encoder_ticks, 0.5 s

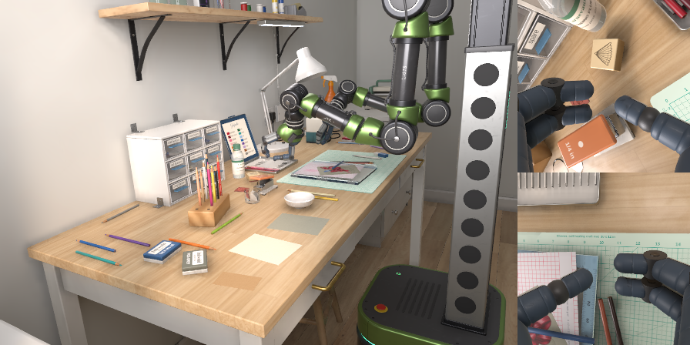R joints -13 -9 120 45 -82 94, 461 -43 817, 38 18 -91, 12 -98 -15, 17, tips 0 -18 129, 12 17 130, -12 16 130. L joints 6 -5 120 16 -108 34, 517 253 830, 64 17 -75, -54 -59 -60, 17, tips 0 18 129, 12 -17 131, -12 -17 131. Torso joints 559. Base. Camera -187 1455 1188, 51 -81 -28, -86 -51 -6
1903,1941,3412,2564,1120,3116,17,0,-18,129,12,17,130,-12,16,130,2118,1996,3417,2231,819,2440,17,0,18,129,12,-17,131,-12,-17,131,559,0,0,2048

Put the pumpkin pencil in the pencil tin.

1903,1941,3412,2563,1121,3116,17,0,-18,129,12,16,129,-12,16,130,2273,1922,3491,1984,834,1822,17,0,18,129,12,-17,131,-12,-17,131,559,0,0,2048
